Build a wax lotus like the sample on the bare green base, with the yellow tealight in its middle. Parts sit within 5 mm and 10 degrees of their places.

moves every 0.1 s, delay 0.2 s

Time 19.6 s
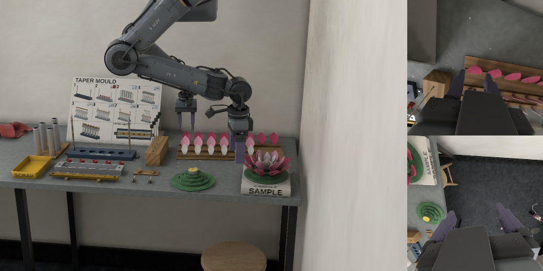C521 R528666643500600500512500401094e442584636 L483704812500600498600500498046e438594763

L499509501
L498519501
L499522501e507505511
L500521500
L500516500
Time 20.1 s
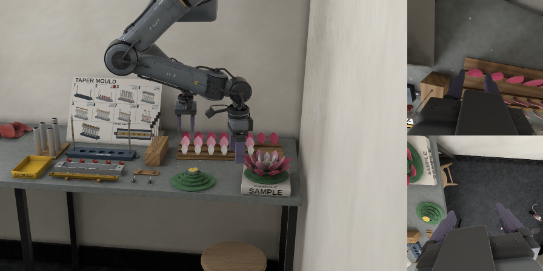C521 R528666643500600500512500401094e442584636 L483711813500600498600500498046e440595766

L500511499
L500505500
hold
L500500500
hold
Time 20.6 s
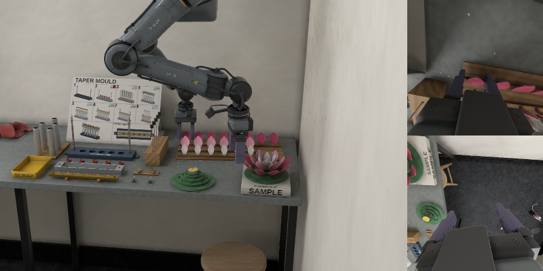C521 R528666643500600500512500401094e442584636 L483716813500600499600500498046e442597768

L500500500500500500491
L500500500
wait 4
L500499500
L500492500
L500484500
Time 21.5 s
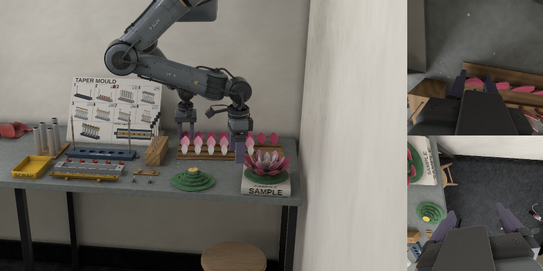C521 R528666643500600500512500401094e442584636 L483716813500600499600500498041e442597768

L499475500500501500500
L500470499500504500500
L501469496500514500500
L501472490500526499500
L501479481500536499500
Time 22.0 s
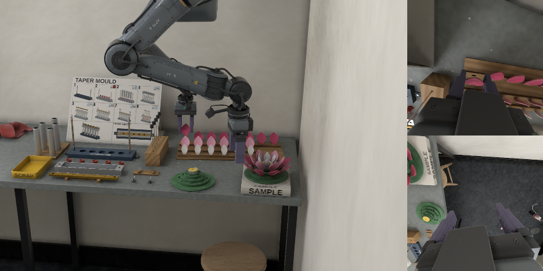C521 R528666643500600500512500401094e442584636 L483702812500600499599500489041e435592765

L501488472500541499500
L503495466500543498500
L502498465500543497500
L502499465500543497500e488481525
L502500465499543497500
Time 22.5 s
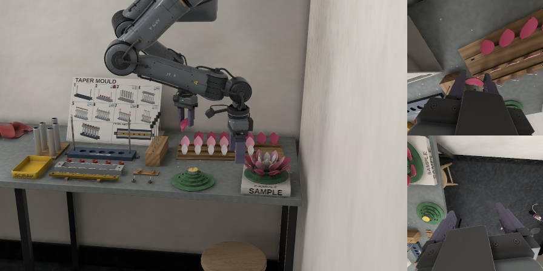C521 R528666643500600500512500401094e442584636 L484696797502600499564498423041e424580772

L502500465499543497500
L501500465499543497500
L500500464498543498500
L500500465498542498500
L499499465497542497500
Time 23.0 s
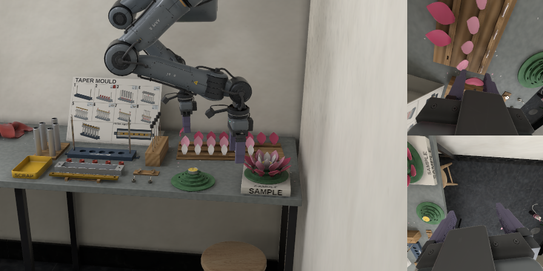C521 R528666643500600500512500401094e442584636 L485696778504600494486495401041e423574787

L498499465497543498500
L496500465497543498500
L496500465497543498500
L494500466498543499500
L494500466498543499500
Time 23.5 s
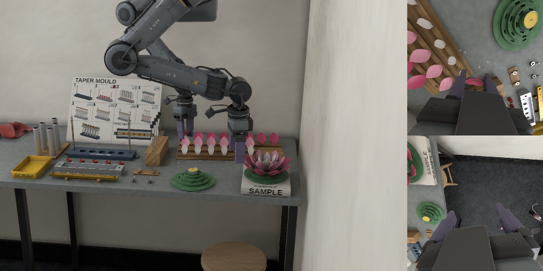C521 R528666643500600500512500401094e442584636 L484696760500599487423492437041e431576800

L493500466497542499500
L492499467497542500500
L491499467498543500500
L492500468499542500500
L491500469499542501500
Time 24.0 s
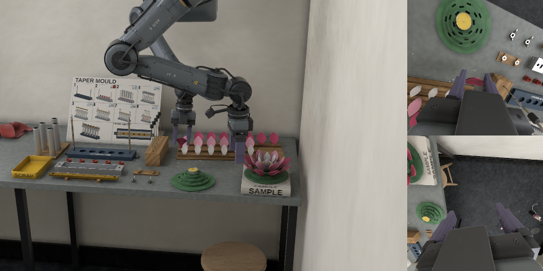C521 R528666643500600500512500401094e442584635 L479696740489599487403492522041e444585805

L491500470499543501500
L492500472499543501500
L493499475499542502500
L493500478500542502500
L494500482501541502500
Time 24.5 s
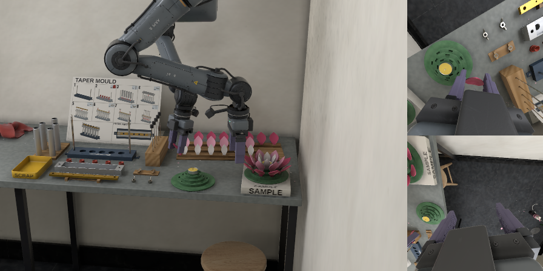C521 R528666643500600500512500401094e442584635 L475696725482598498443491582041e462598800

L497501485501536502500
L498503488500529502500
L499507493500517501500
L500509498
L500506500
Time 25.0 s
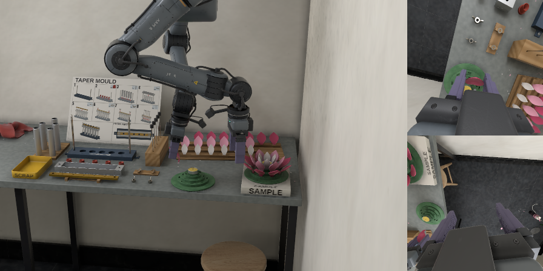C521 R528666643500600500512500401094e442584635 L473697717481598511506490599041e475605791

L500502500
hold
hold
L500507500499500500500
L501514500
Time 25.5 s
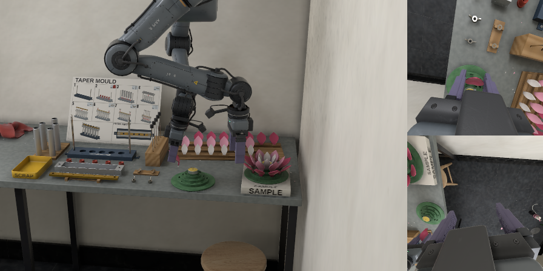C521 R528666643500600500512500401094e442584636 L473699717481598512507489599041e475605790

L502518500
L501519500499500499500
L500517500e502502495
L500513501e499501495
L499509500e501501496
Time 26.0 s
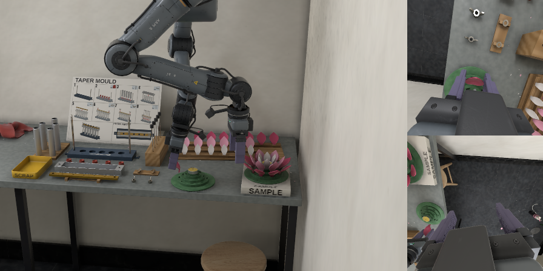C521 R528666643500600500512500401094e442584636 L474709717482598510508491599041e478607787

L501506500
L501504500
L500502500
L501501499
L501501498
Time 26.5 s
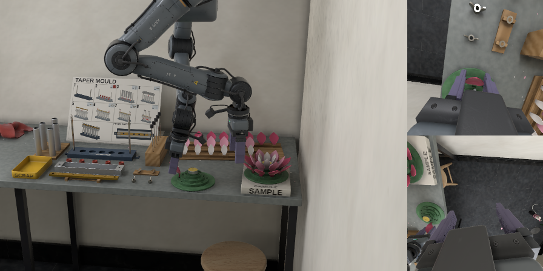C521 R528666643500600500512500401094e442584636 L474712717482598510508491599041e478607786

L501501497
hold
L500502499496500497500
L498504500493500493500
L498505502492500491500
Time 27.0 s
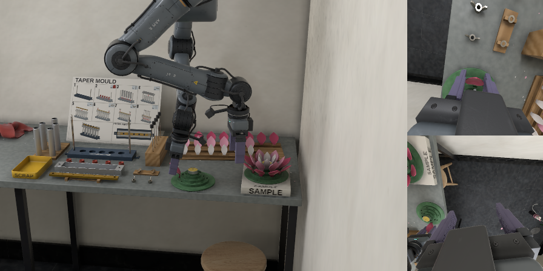C521 R528666643500600500512500401094e442584636 L474712716484598509507492599041e479607786

L498506503493500492500
L499506502495500494500
L501506502498500495500
hold
hold
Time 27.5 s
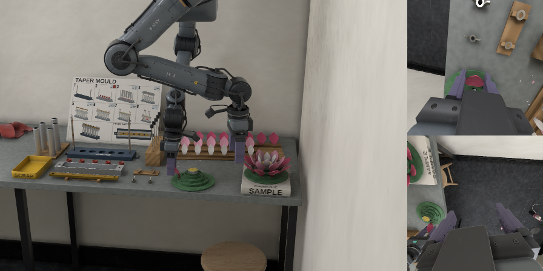C521 R528666643500600500512500401094e442584636 L472715717497600498507502600041e485606790

hold
L502497500
L501492500500500500500
L499490500502500504500
L500492500505500508500
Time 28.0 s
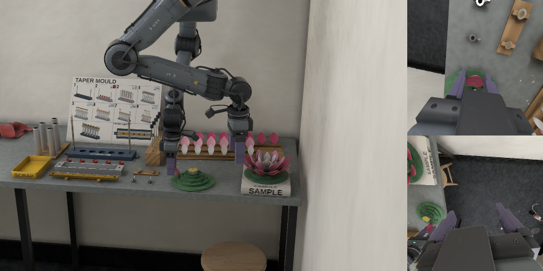C521 R528666643500600500512500401094e442584636 L473713717498600498507502600041e485606791

L502493499505500510500
L503493499505499510500
L502494500506499510500
L502494500505500510500
L501496500503500506500
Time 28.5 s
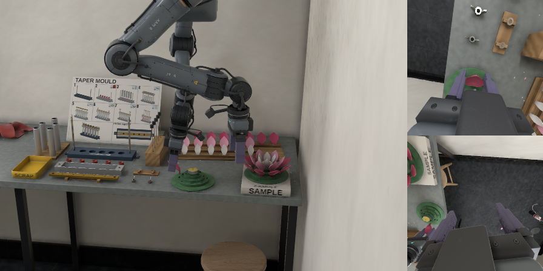C521 R528666643500600500512500401094e442584636 L473709717480598508507494600041e477606788

hold
hold
L501500499
hold
hold
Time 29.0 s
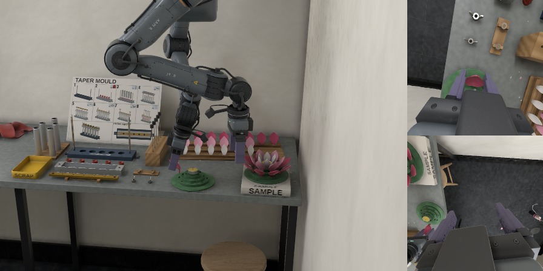C521 R528666643500600500512500401094e442584636 L474708717475596510507491599041e474607786

L500504499500500502500
L500507499499500504500
L500508499
L499507501
L500505500
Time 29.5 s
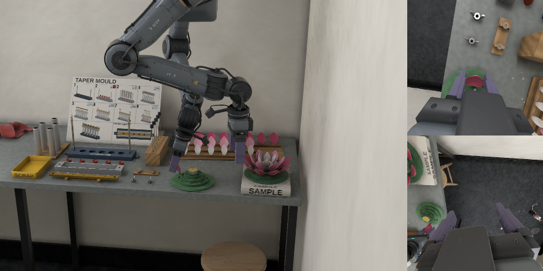C521 R528666643500600500512500401094e442584636 L474710717472595509507492599041e474607783

L501503499
L501502499
L501501499
L501501498
L501501498
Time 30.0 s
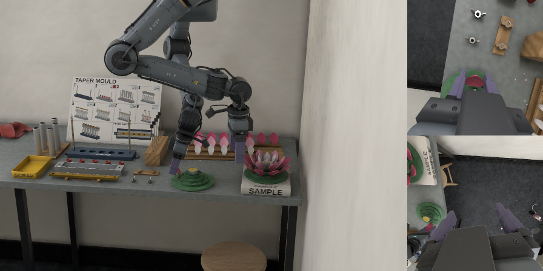C521 R528666643500600500512500401094e442584636 L474712716472596509507493599041e475608782

L500502499497500497500
L498504501494500493500
L498506503492500491500
L498506504493500492500
L500506503496500494500
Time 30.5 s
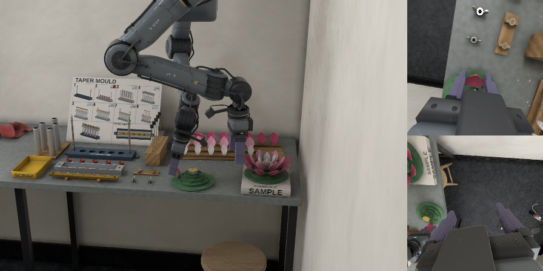C521 R528666643500600500512500401094e442584636 L473714716482598501507501600041e478607788

L501505503498500496500
L502504502500500497500
hold
hold
hold
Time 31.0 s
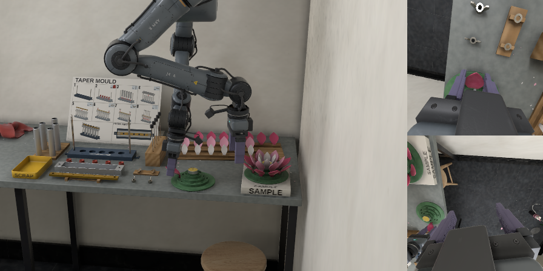C521 R528666643500600500512500401094e442584636 L472715717487599498508503600041e480606790

L501500500500500500500
hold
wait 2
L501500500500500500510
L501500500500500500505
hold
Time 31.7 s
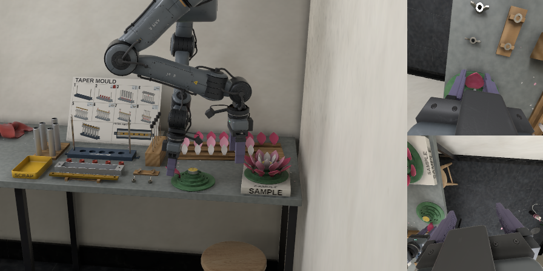C521 R528666643500600500512500401094e442584636 L472715717487599498508503600041e480606790

hold
hold
hold
hold
hold
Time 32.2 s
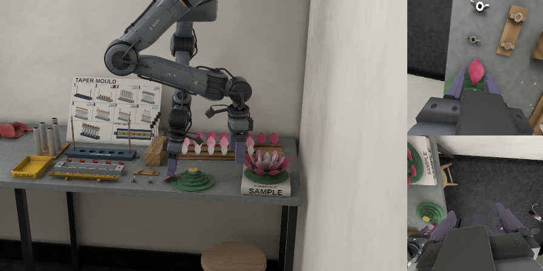C521 R528666643500600500512500401094e442584636 L472715717487599498508503600046e480606790

L500497501
L503489501500499500500
L505481502
L505473503500497500500
L505470507501490500500
L506474515501477499500
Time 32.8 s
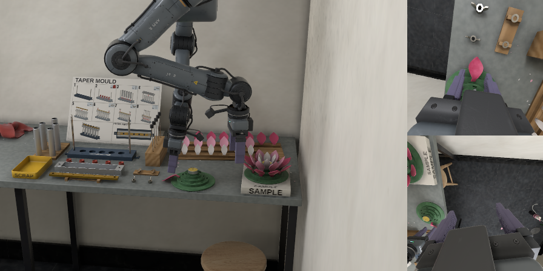C521 R528666643500600500512500401094e442584636 L474708717487599498507503600046e480604796

L508482524500465499500
L507491531500457499500
L507497533501455499500e470478522
L507500533501454500500
L507500534501454500500
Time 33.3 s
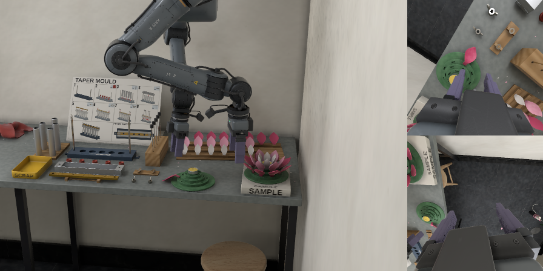C521 R528666643500600500512500401094e442584636 L478698731492599492443503582046e468594810

L508501535502455499500
L507501535502455500500
L507500535502454500500
L507500535502454500500
L507501535501455501500
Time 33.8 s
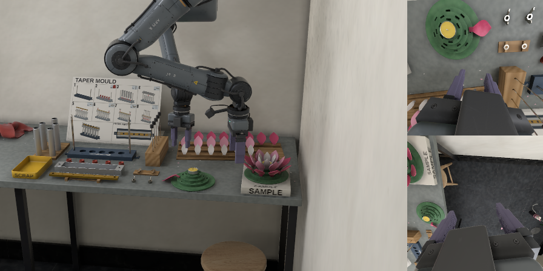C521 R528666643500600500512500401094e442584636 L481698748500600491402502518046e455583817

L507500535501455501500
L508500536501455502500
L507500535501455502500
L508501535501454502500
L508501534501455502500
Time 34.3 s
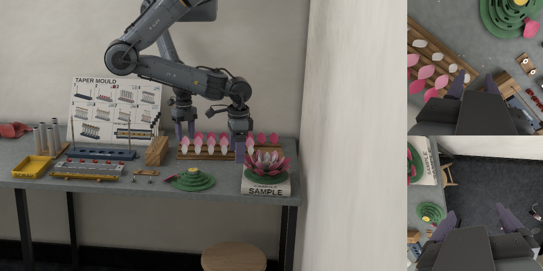C521 R528666643500600500512500401094e442584636 L485698768505600496423501436046e447575819

L509500534501455502500
L509500535500455502500
L509500534500455502500
L509500534500455502500
L509501533500455502500
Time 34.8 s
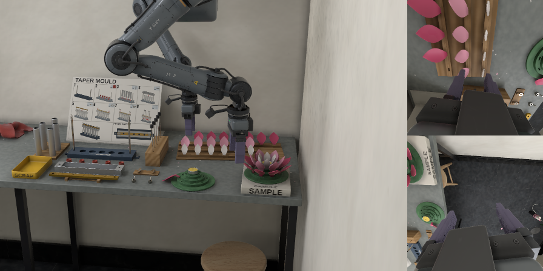C521 R528666643500600500512500401094e442584636 L490698787503600500499500400046e440572815

L509501531499455502500
L508501529499455501500
L508502526499455501500
L507503523499455501500
L507505519499457501500
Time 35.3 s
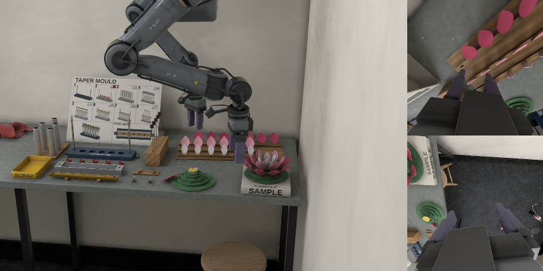C521 R528666643500600500512500401094e442584636 L494698804500600500575500434046e435578804

L504508515499463501500
L503509511500472500500
L502511506500485500500
L500510502500495500500
hold
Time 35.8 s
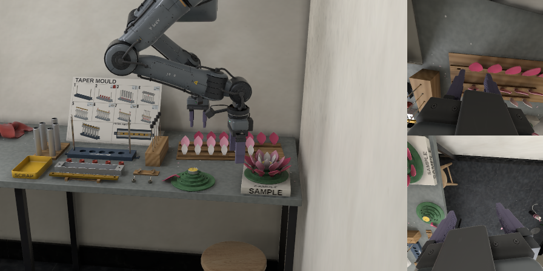C521 R528666643500600500512500401094e442584636 L497702812500600498600500496046e438587793

hold
L500500500
hold
L500504501
L500513501
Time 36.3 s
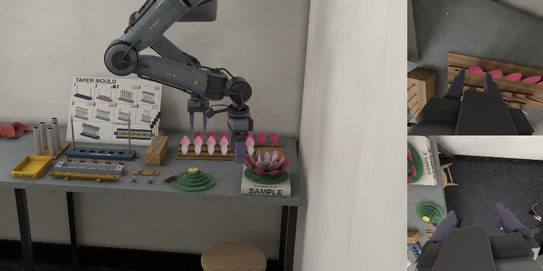C521 R528666643500600500512500401094e442584636 L497704812500600498600500498046e438588793

L501520500
L501522500
L500519500e511507503
L500514500
L500509501
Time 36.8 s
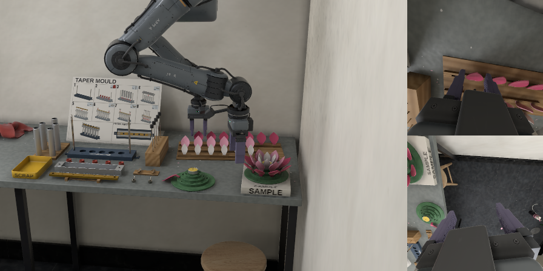C521 R528666643500600500512500401094e442584636 L497714813500600498600500498046e444591793

hold
L500501500
hold
hold
L500500500500500500491
hold
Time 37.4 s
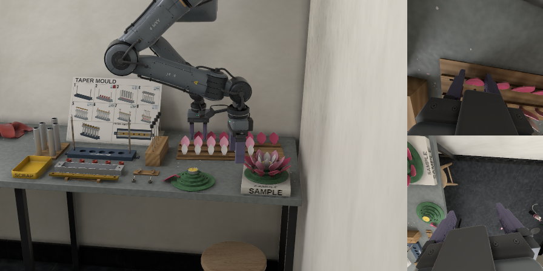C521 R528666643500600500512500401094e442584636 L497716813500600498600500498046e445592793

hold
hold
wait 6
L500497499
L500489499
L500479500
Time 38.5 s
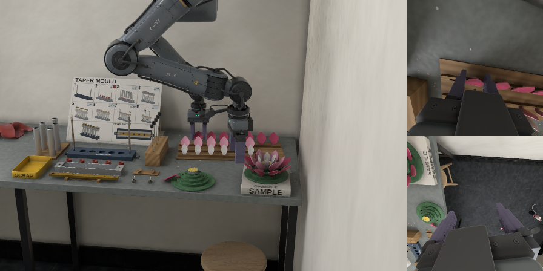C521 R528666643500600500512500401094e442584636 L497716813500600498600500498041e445592793

L499470500500501500500
L500465496500508500500
L499466485501521500500
L499474472501533499500
L499486460501540499500e492479521
